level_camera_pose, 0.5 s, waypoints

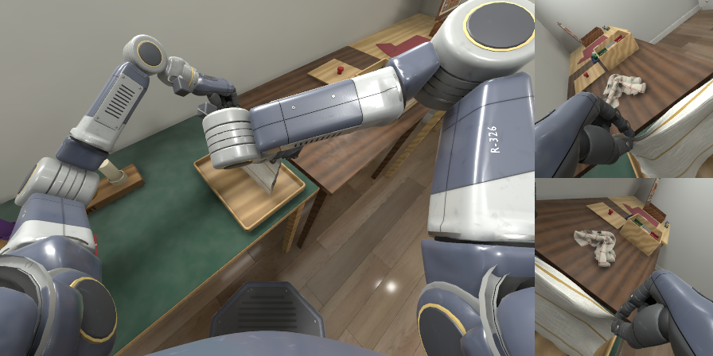R 22 375 326, 3 98 18, 66 -16 73, 0, tips 16 37 125, 17 50 125, 7 45 63, -10 43 56, -22 42 51. L -104 375 478, 19 98 -1, -84 16 -52, 0, tips 14 -44 124, 22 -55 126, 6 -45 63, -10 -43 56, -22 -42 51. Base. Head 0 55. Camera 555, 0 82 57, 100 0 0
R505594332503598518566484573000t500500500i500500500m500500500r500500500l500500500 L474594370519598499416516448000t500500500i500500500m500500500r500500500l500500500 B500500500 E500500

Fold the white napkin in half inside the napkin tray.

R519585343503598519566484573000t502522491i503480490l501499501 L488585381520598500416517448000t504481492i498518492m500500501l501502502
